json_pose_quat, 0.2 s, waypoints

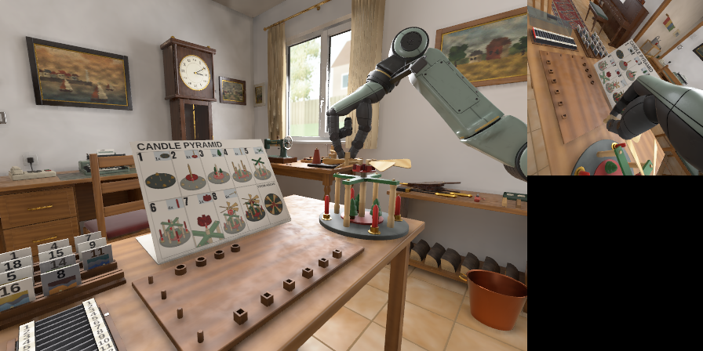R 382 326 237, 3 0 -100, 50 87 1, 0, tips 19 42 148, 22 68 150, 8 54 75, -13 51 68. Camera -105 724 273, 92 -35 -16, -35 -94 -1
{"arm": {"position": [0.382, 0.326, 0.237], "rotation": [0.013, 0.258, 0.966, 0.003], "gripper": 0.000, "thumb": [0.019, 0.042, 0.148], "index": [0.022, 0.068, 0.150], "middle": [0.008, 0.054, 0.075], "ring": [-0.013, 0.051, 0.068]}}

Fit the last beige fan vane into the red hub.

{"arm": {"position": [0.403, 0.292, 0.244], "rotation": [0.016, 0.337, 0.941, -0.003], "thumb": [0.021, 0.058, 0.143], "index": [0.025, 0.049, 0.143]}}
